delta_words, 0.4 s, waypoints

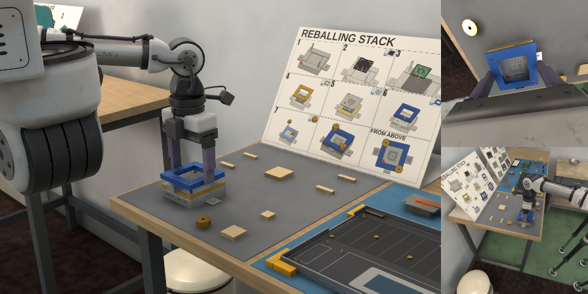R -76 419 1019, 0 100 -1, 68 0 -73, 89. Base. Camera 471, -2 34 94, 100 5 0

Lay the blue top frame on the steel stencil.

R down 10 cw 1 close 10 B500500500
